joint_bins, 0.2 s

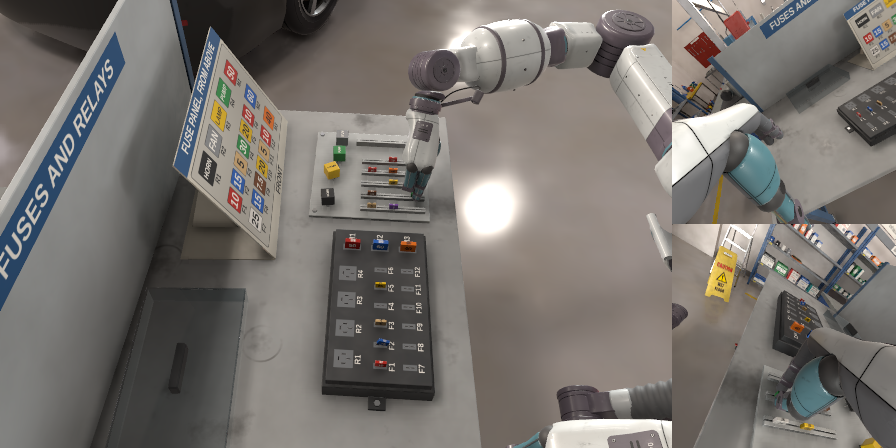R joints 138 88 -99 112 126 -66 -58, 584 -405 30, 3 9 -100, 26 96 10, 0, tips 21 46 153, 25 66 155, 9 54 81. L joints 151 70 -67 136 -84 101 -114, 501 247 288, 0 0 -100, -100 0 0, 119, tips 22 14 152, 30 -130 154, 6 -130 154. Torso joints 278. Camera 740 411 905, 1 -63 -77, -100 -4 1

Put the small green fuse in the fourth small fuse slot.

130 127 133 128 129 123 132 0 128 128 128 128 128 128 128 129 127 128 128 128 128 128 128 128 255 128 128 128 128 128 128 128 128 128 128
